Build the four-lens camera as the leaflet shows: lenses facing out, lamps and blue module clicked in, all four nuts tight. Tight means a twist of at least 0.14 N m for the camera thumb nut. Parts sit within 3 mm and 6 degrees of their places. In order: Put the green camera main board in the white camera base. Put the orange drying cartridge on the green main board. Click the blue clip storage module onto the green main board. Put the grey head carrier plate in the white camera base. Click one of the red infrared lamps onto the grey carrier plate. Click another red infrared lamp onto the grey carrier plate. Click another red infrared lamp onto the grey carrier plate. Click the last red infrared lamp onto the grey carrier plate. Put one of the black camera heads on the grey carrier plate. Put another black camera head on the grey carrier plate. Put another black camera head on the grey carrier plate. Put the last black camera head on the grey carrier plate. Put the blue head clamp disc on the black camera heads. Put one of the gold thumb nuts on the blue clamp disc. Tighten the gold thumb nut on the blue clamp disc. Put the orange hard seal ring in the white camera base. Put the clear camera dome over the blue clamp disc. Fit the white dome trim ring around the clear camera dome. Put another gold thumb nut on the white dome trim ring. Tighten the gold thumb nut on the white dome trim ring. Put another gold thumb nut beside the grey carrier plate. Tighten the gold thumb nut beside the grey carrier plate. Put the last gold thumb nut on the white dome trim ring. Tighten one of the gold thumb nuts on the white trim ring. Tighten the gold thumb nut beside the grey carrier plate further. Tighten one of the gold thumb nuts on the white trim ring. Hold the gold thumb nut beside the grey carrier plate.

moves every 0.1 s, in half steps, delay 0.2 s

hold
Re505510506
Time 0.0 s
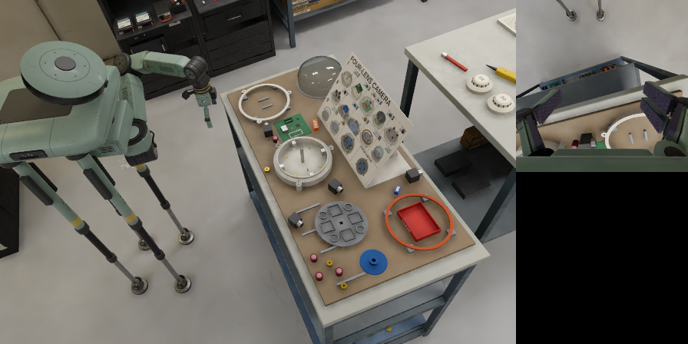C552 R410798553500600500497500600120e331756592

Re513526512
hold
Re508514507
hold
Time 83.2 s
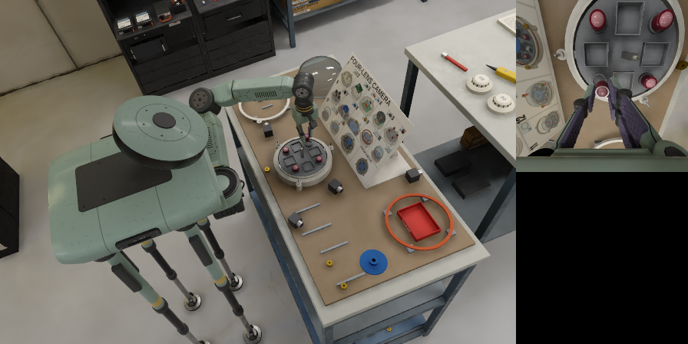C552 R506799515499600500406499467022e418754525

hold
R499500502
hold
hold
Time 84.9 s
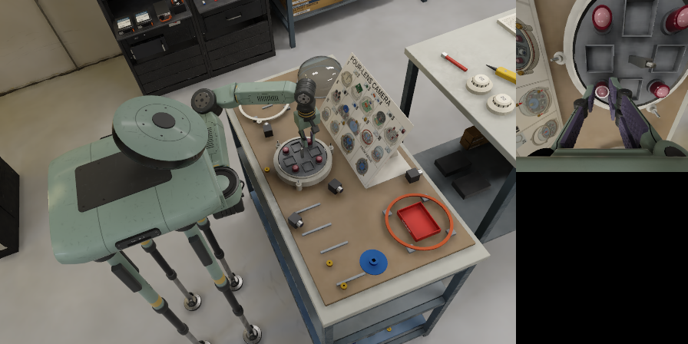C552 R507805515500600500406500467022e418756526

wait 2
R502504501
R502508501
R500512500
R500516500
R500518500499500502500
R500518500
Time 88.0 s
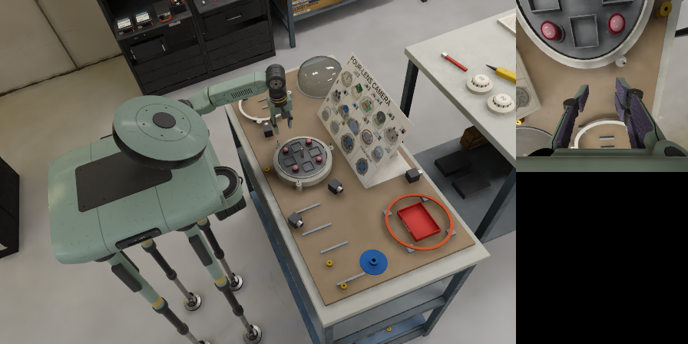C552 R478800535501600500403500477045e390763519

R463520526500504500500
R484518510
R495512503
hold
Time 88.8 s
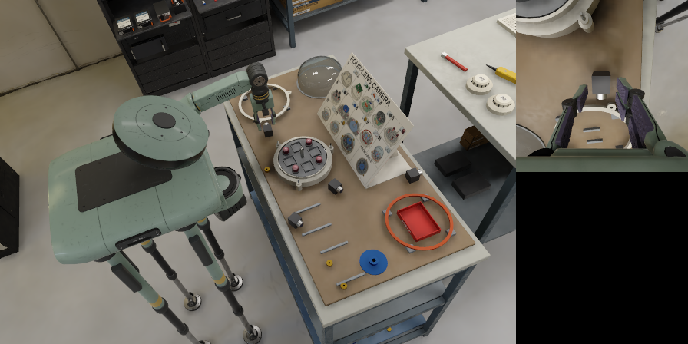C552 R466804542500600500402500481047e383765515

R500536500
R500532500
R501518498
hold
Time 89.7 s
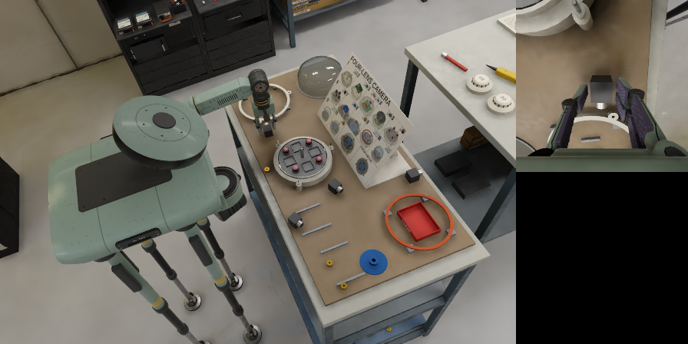C552 R466812542500600500402500481047e382769516

hold
hold
hold
hold
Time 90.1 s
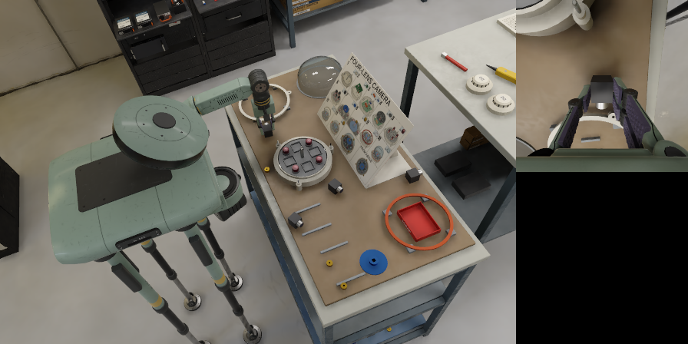C552 R466812542500600500402500481033e382769516

hold
hold
R501480498
R507458492500498500500
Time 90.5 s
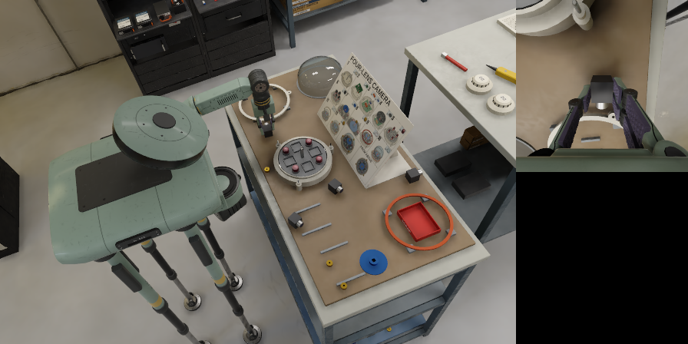C552 R466812542500600500402500481033e382769516

R528442471500496500500
R549438450500492500500
R563438436500492500500
R567444430500490500500
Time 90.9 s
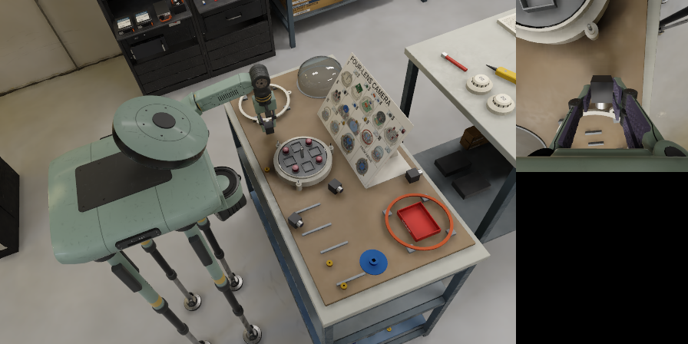C552 R472801537500600500403500478033e386762516

R571460425500490500500e563468519
R573480426498490499500e569490529
R569502429498490499500e568504531
R560514439498490499500e562514529
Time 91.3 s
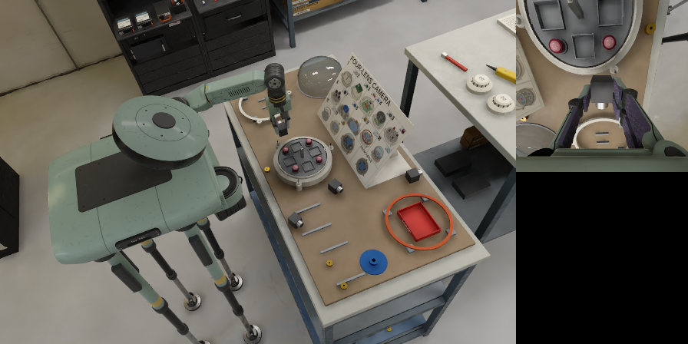C552 R484793523500600501404500472033e395755518

R537522461e540518520
R518526480
R506518495
hold
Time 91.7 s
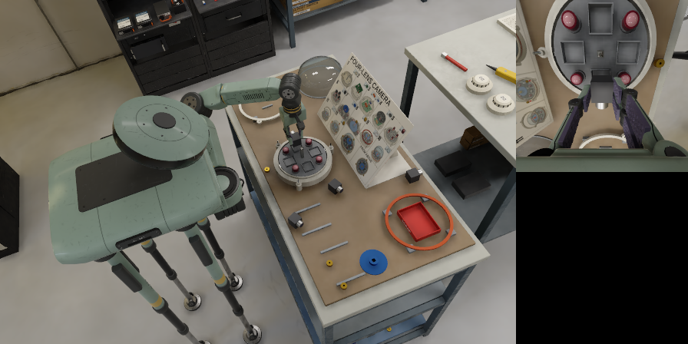C552 R495796512499600500406499467033e408757524

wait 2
R500502500
R500506500500498500500
R500510500
R500512500
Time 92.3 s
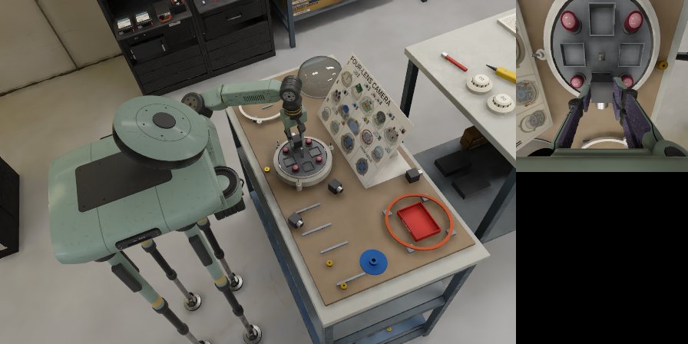C552 R495798512500600500406500467033e408758525

R500510500
R500510500
R500510500
R500512500
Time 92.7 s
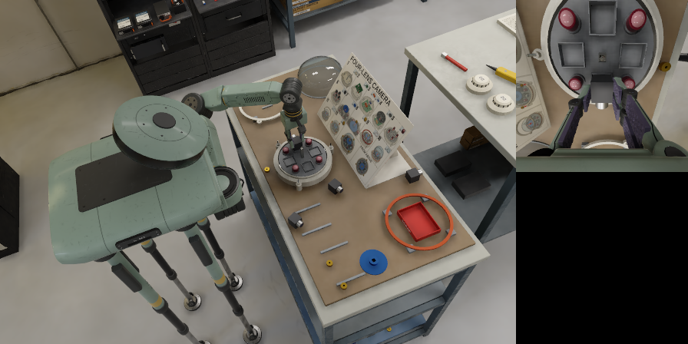C552 R495800512500600499406500466033e408759525

R500508500
hold
R500500500
hold
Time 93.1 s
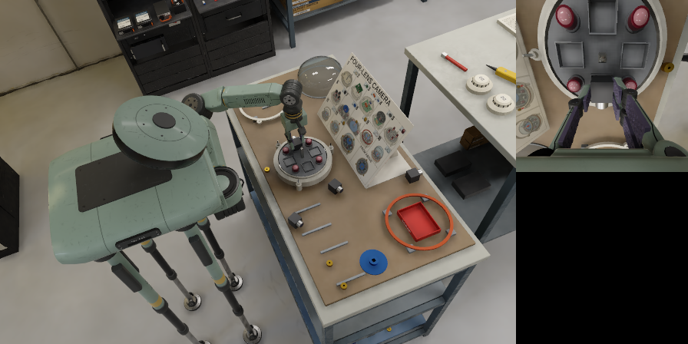C552 R495802512500600500406500466033e408760525

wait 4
R500500500500500500510
R500500500500500500507
hold
hold
R501490498
R499472496
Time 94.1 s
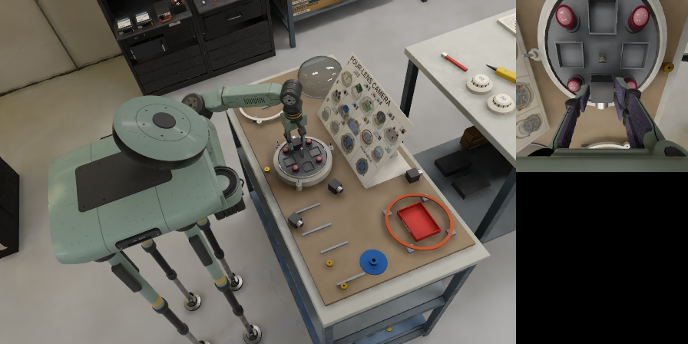C552 R495802512500600500406500466040e408760525

R498450479500496500500
R497438449500492500500e509470490
R495440421500488500503e520476496
R491464405500486500500e529490502
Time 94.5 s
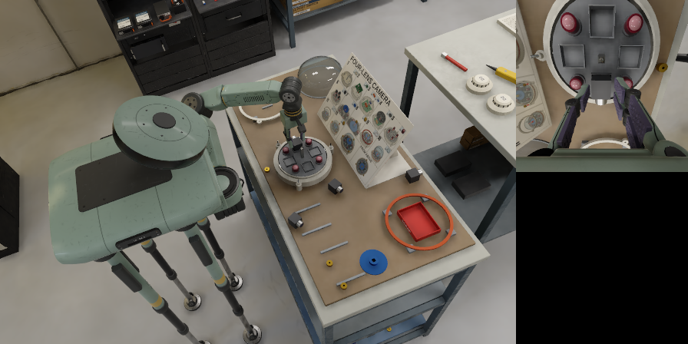C552 R495794509500600500407500464040e409755523

R491490399499486502500e534498506
R491510391499484502500e541500508
R491522391500484500500e540494506
R489528390498484499500e552498507
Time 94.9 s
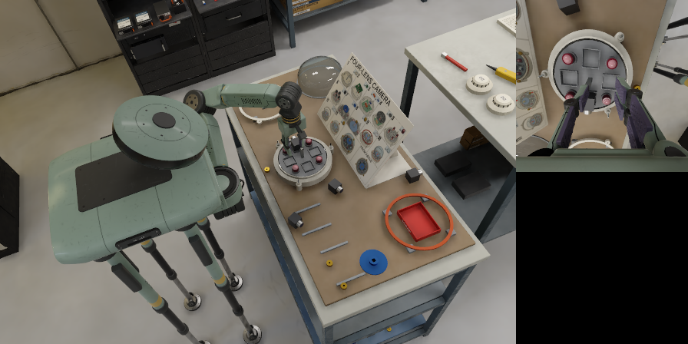C552 R494788491500600500410500456043e414753524

R489528392498484501503e558490503
R491528391498484501500e573490501
R491528391498484499500e585490496
R489528390498484499500e606500496
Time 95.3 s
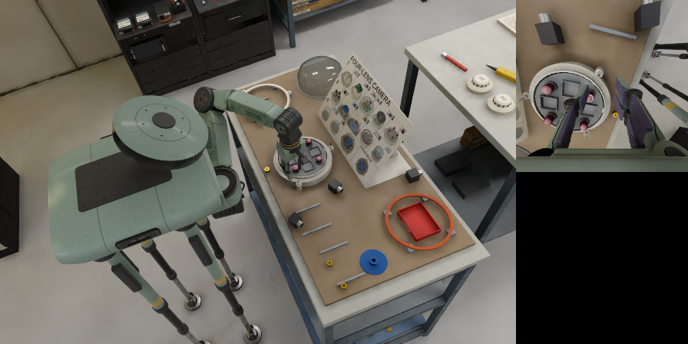C552 R492793468500600501416500446045e424751525

R491528393498484501500e624508491
R492526402498486501500e632518485
R494528423498488499500e610520481
R495528455e571520488
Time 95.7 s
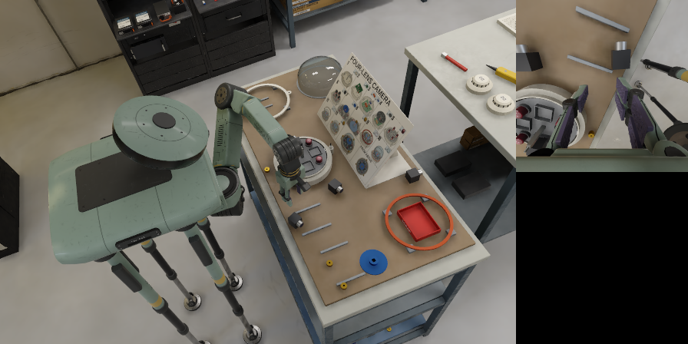C552 R489798446500600501423501436046e446750523

R496524478e540522498
R500512494498498499500e516516501
R501504498
hold
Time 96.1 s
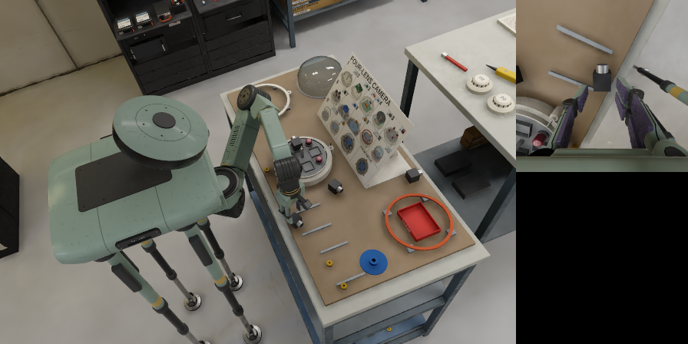C552 R488804434500600501426500432046e463754520

hold
R500516500
R500532500
R500536500
